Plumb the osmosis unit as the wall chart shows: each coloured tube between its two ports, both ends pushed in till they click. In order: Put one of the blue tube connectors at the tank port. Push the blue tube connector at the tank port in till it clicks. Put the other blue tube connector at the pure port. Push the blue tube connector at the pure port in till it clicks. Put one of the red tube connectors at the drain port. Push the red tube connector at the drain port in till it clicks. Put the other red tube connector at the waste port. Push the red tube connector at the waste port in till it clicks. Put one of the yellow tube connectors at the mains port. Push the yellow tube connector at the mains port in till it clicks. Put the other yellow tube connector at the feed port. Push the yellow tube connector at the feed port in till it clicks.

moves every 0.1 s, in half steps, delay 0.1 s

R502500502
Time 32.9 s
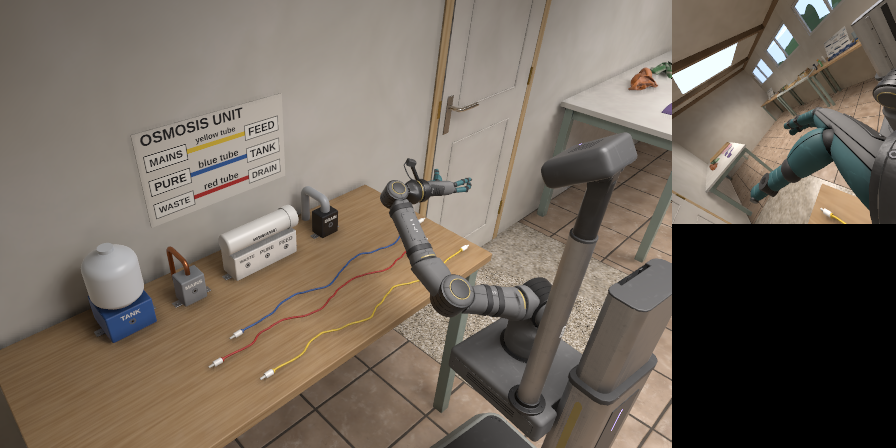C534 R592687584546505588588507453081t513490603i518589604m503590605e580722494

R502496502
R502482502e500484500
R502464502e500466500
R502446502e500448502
R502438502e500442504
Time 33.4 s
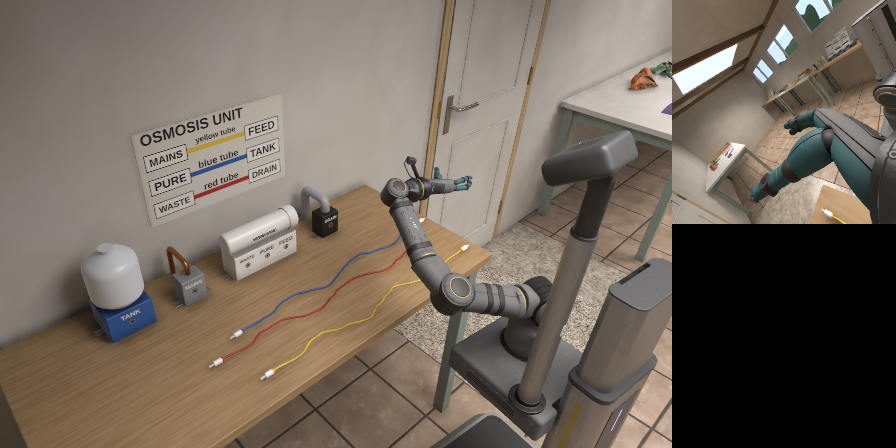C534 R592684583546505588588507453081t513490603i518589604m503590605e580720494

R502440502e500444504
R502446502e500448502
R502452502e500452500
R500454502e500452500
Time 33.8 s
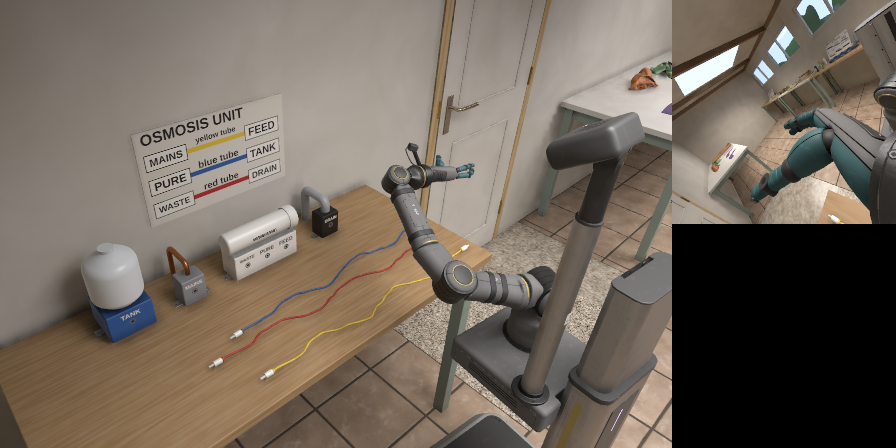C534 R592674583547505588588507453081t513490603i518589604m503590605e580711495

R500452502e500452500
R502452502e500452500
R502460504e500458498
R502476504e498470496
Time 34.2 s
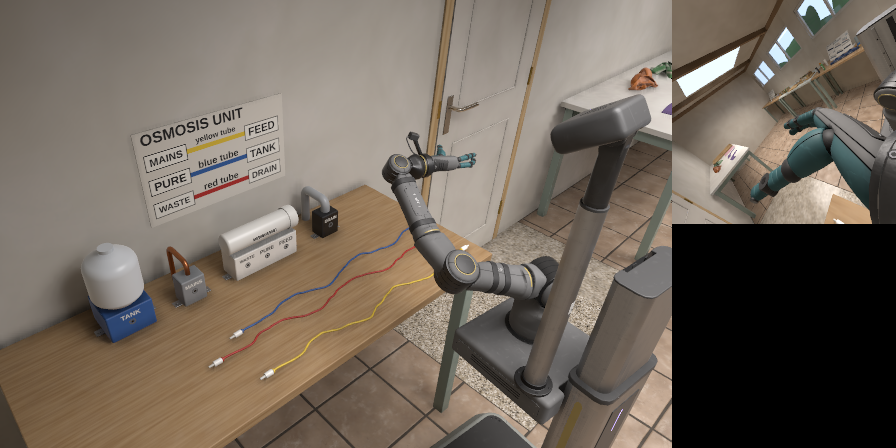C534 R592666583546505588588507453081t513490603i518589604m503590605e580702495

hold
hold
R502500502
hold
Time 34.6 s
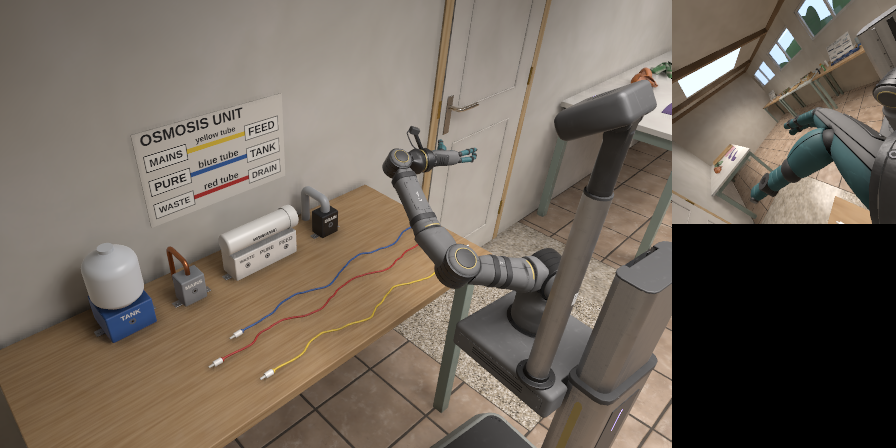C534 R592663584547505588588507453081t513490603i518589604m503590605e579699494

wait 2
Ri499500500m500496500
Ri498500500m500476497
Ri496500500m501455480
Ri496500500m501454466
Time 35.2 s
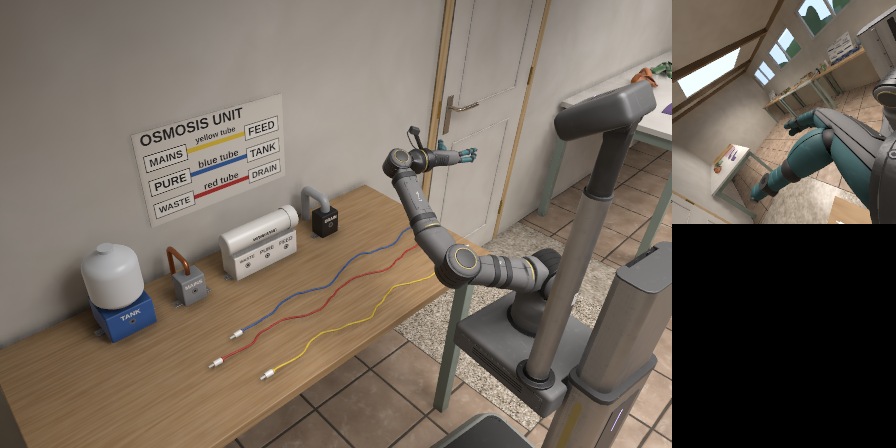C534 R592663584546505588588507453081t513490603i517589604m503583605e579699494

Rm501470461
Rm500489475
hold
Rm501499496
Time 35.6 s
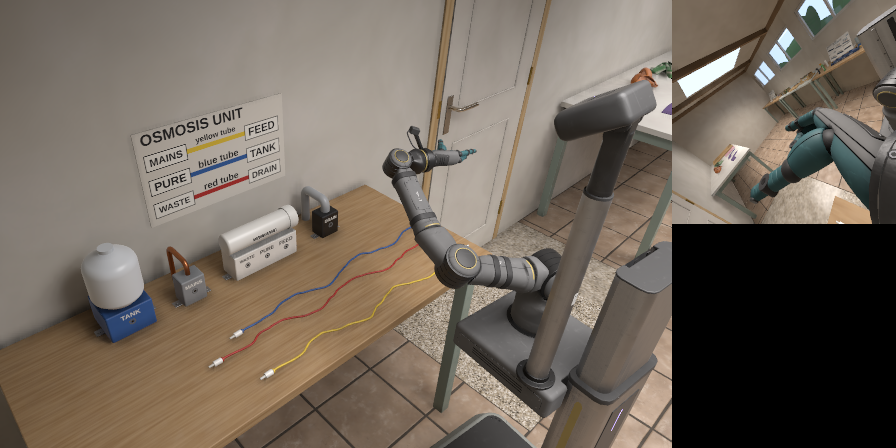C534 R592663584546505588588507453060t513490603i513588604m505537566e579699494

hold
R500502504498500500500
R499508508494498499500
R496520516486496497500
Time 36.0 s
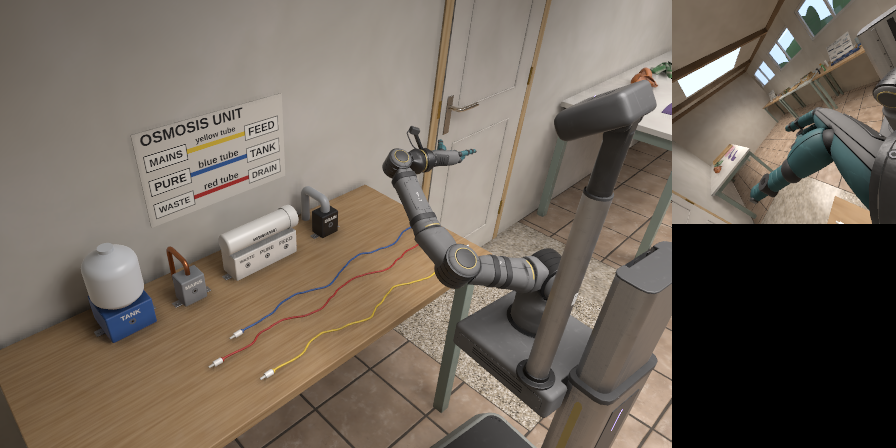C534 R592664584546506588588507453060t513489603i513588604m505536563e579699494

R493534527478492496500
R487548535469488493500e504486500
R480564542459484492500e506480499
R472580543451480491500e508474499
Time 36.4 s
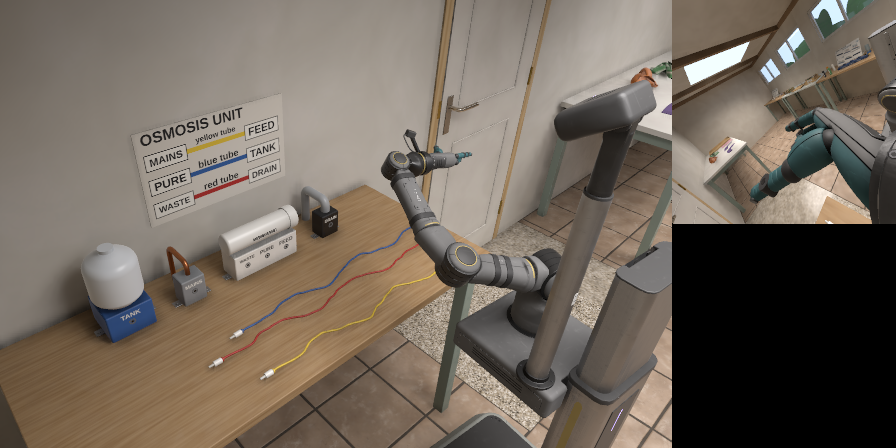C534 R590670588543516589590498457060t513489603i513588604m506536563e580698495

R462596544443476487500e508472501
R453612539436470486500e510470499
R441628530430462485500e510468499
R425642515424456485500e514466497
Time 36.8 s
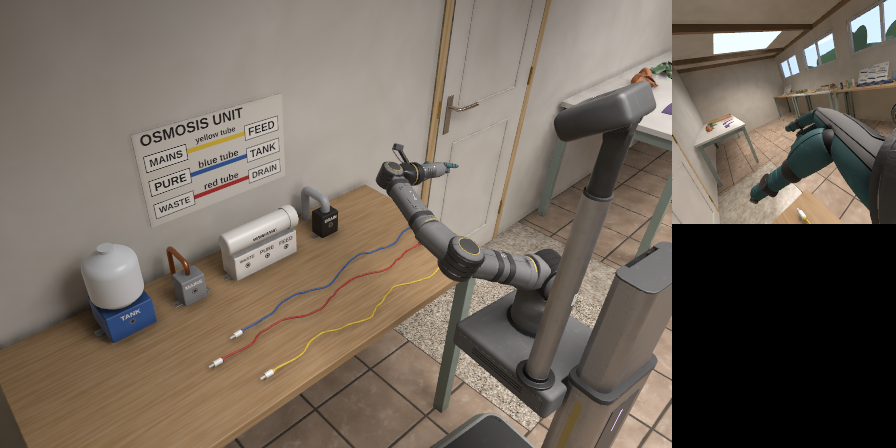C534 R582688595533543584594479474060t513489603i513588604m506536563e581694495

R411654494418448484500e516462496
R396660468414440482500e518458496
R381662437412430482500e522456494
R368658402412422484500e523454492
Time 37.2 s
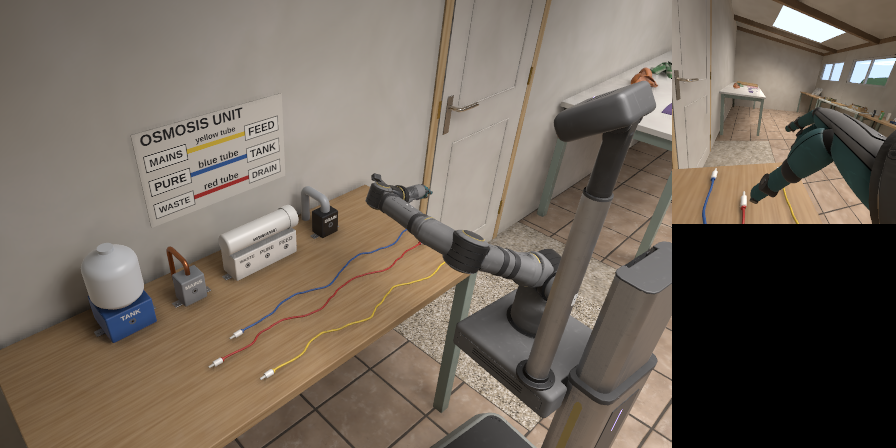C534 R566715592516576563592466517060t513489603i513588604m506536563e583688495

R358650363412414486500e527452491
R354632323412404488500e531448491
R355608283415394490500e535446491
R359580244415386496500e539444492
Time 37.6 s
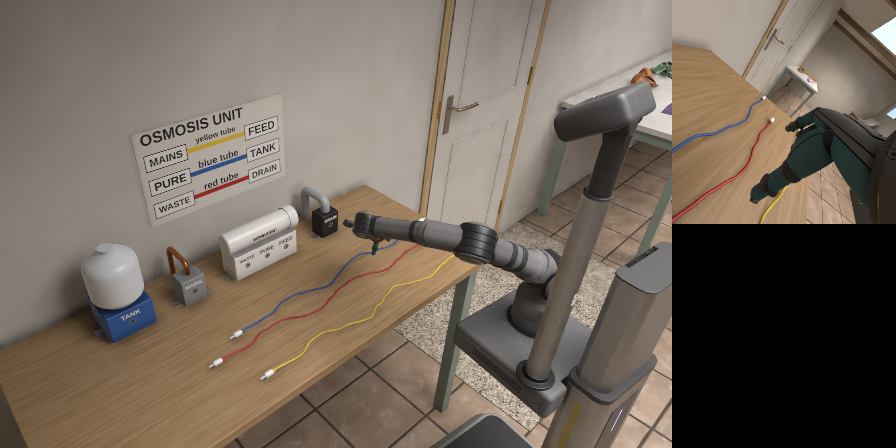C534 R542742567503598521565482574060t513489603i513588604m506536563e587681493

R372556213414378502500e540446500
R390534195407370513500
R412512209402370527500
R426488256406384543500e530460537
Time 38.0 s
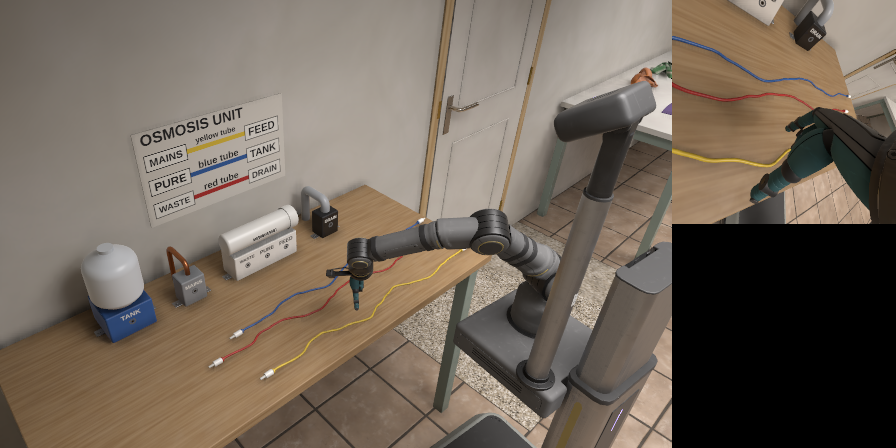C534 R521752517505596472499528596060t513489603i513588604m506536563e593672492

R435466321417406558500e523468546
R433450386434432569500e517476551
R428438441451454577500e515480555
R426434487467474577500e515484555
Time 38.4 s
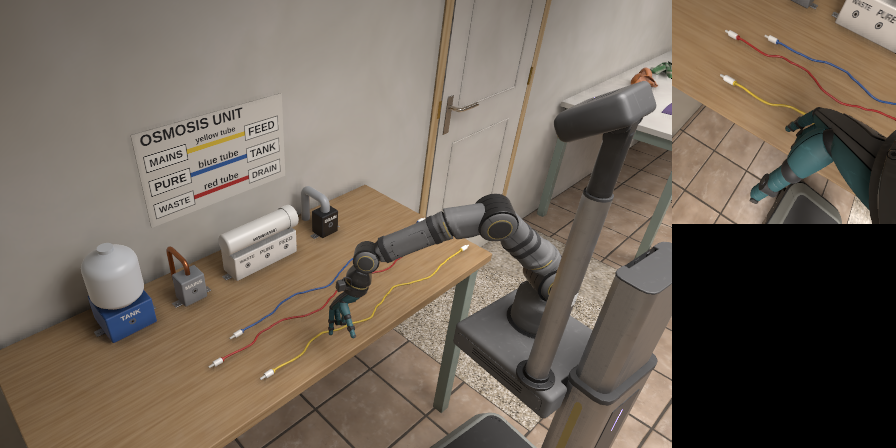C534 R509746484504575434439554558060t513489603i513588604m506536563e597666499

R430434527483492576500e515484551
R439440558499508568500e517486549
R450450581512520559500e518486544
R465462596522526544500e520488542
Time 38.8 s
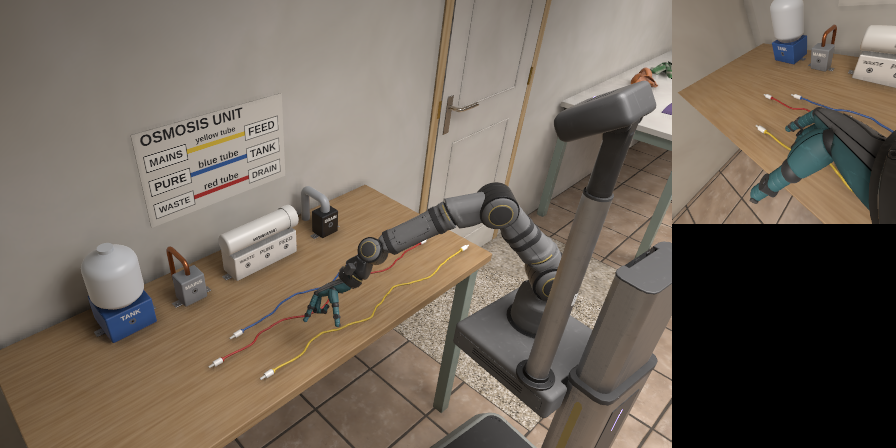C534 R497735486478565428418527550060t513489603i513588604m506536563e600664507

R482476602529530529500e520490538
R498488603532530517500
R514500599531530505500e521490528
R525508590530526497500e520490524
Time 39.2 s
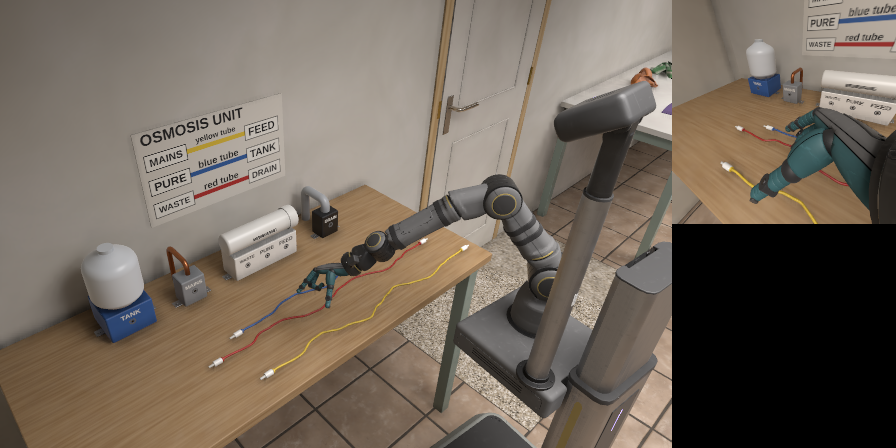C534 R493731504455570444424504565060t513489603i513588604m506536563e603662514

R536518583529524487500e518492522
R543524572526520481500
R546524558522516478500
R544524544516512476500
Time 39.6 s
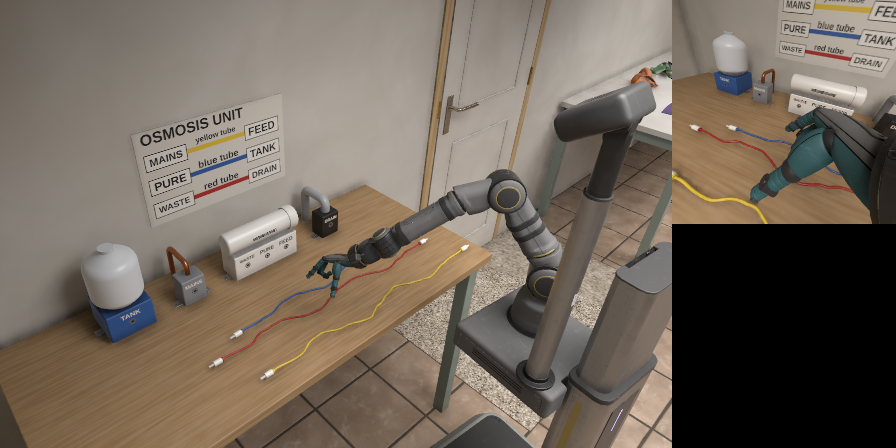C534 R498734518454581463434497575060t513489603i513588604m506536563e607660518

R541520534514508479500
R537518527510506481500
R530514519507504485500
R521508512503502490500
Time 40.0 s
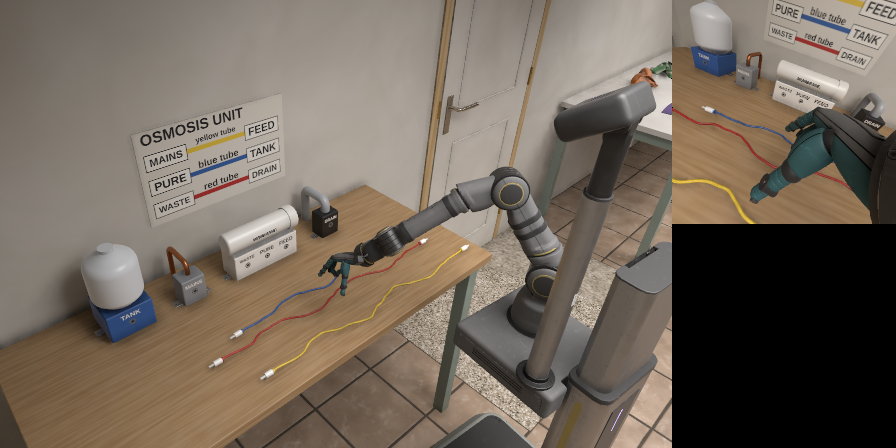C534 R505738524463588472438499578060t513489603i513588604m506536563e609659519

R513504507501502494500
hold
R502500502
hold
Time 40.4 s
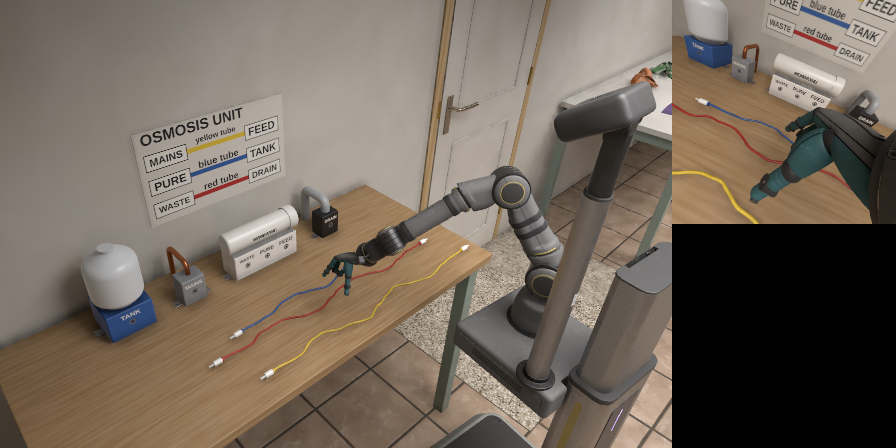C534 R507739525466590473439500579060t513489603i513588604m506536563e610659520

hold
hold
hold
R502498504
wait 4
B504505502
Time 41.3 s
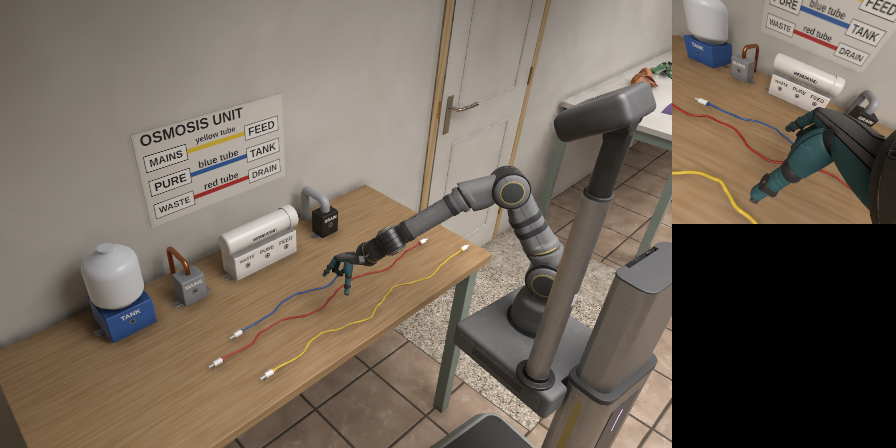C534 R507739525466590473438500579060t513489603i513588604m506536563e610659520

B512515505
B522526509
B529536513
B535544516
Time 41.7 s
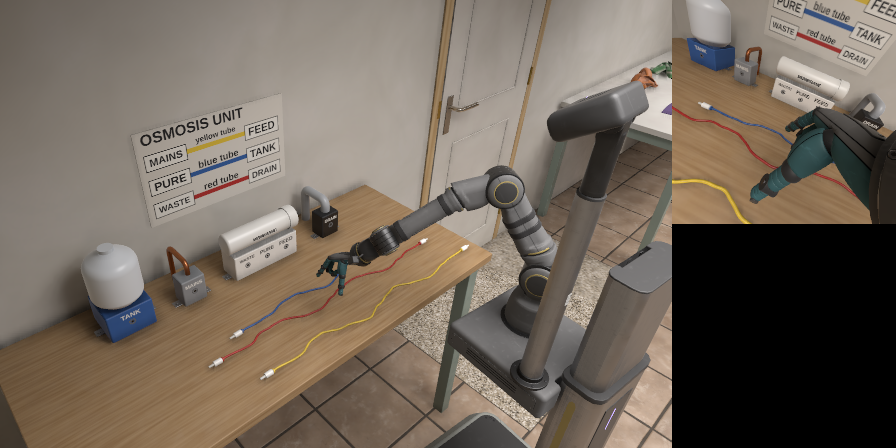C534 R500739524466590473437500578060t513489603i513588604m506536563e602659520

B539549517
B541551518
B541551518
B539549517
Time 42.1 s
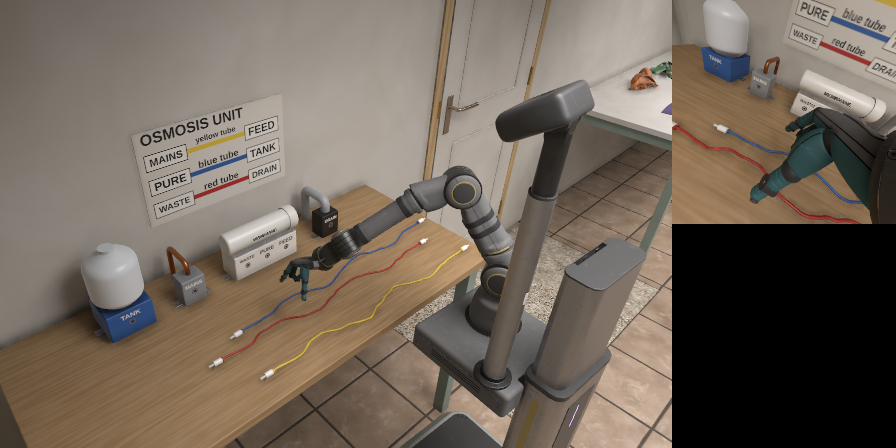C534 R474739518467590471434500575060t513489603i513588604m506536563e577659519

B535543515
B528535512
B520525509
B511514505
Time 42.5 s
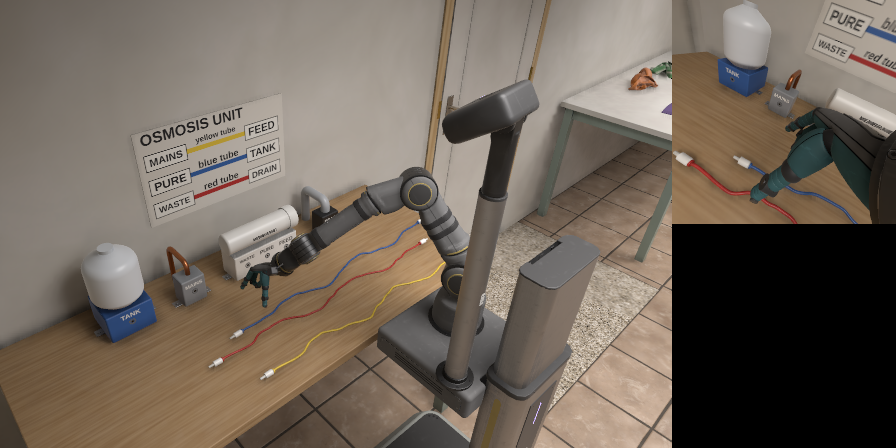C534 R450739512469590470431500572060t513489603i513588604m506536563e553659517

hold
hold
hold
hold
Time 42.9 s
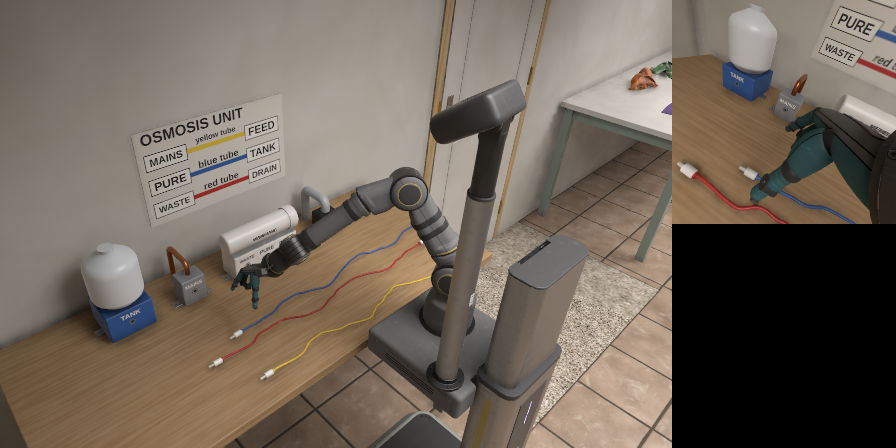C534 R446739510469590469430500571060t513489603i513588604m506536563e549659517

hold
hold
hold
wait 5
R500518502t500505501i500495501
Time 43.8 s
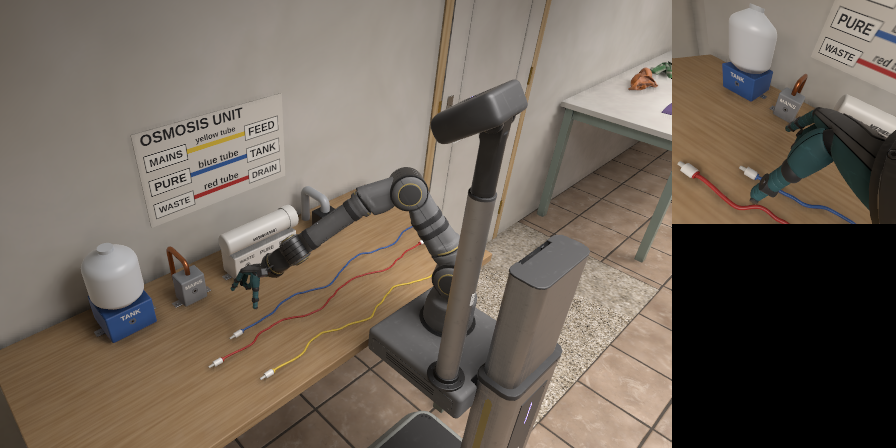C534 R446739510469590469430500571060t513489603i513588604m506536563e548659517

R498540502t500510501i500489501
R496566502t500512501i500488501
R494578503500498500500t500513500i500491499
R496578502t500512500i500492499
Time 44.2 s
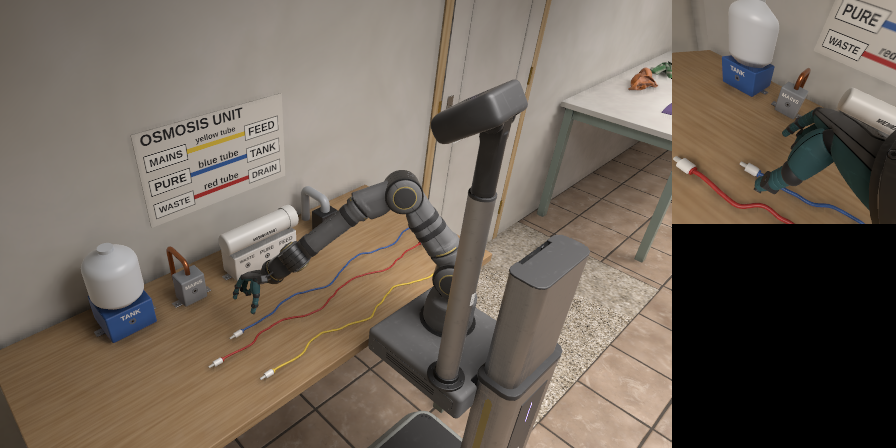C534 R446746510469590469430500571044t513500605i513576606m506536563e546660516

R496566502t500512500i500490500
R498542502t500513500i500488500
Rt500511500i500489500
R502504502t500503499i500496499
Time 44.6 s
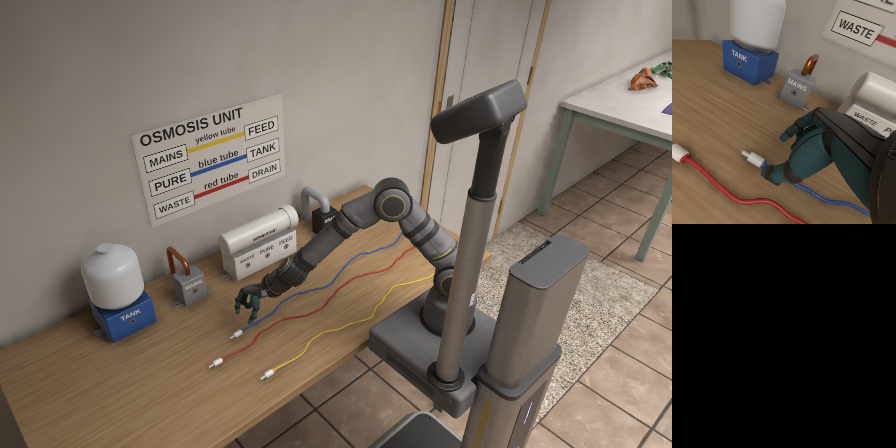C534 R445757510469590469429500571024t513514605i513564606m506536563e540665515

Rt501516497i502484496m500500498
Rt500501500i500498500m500501500
Rt500506499i500494499
R500500500t499496501i498504502m500500501
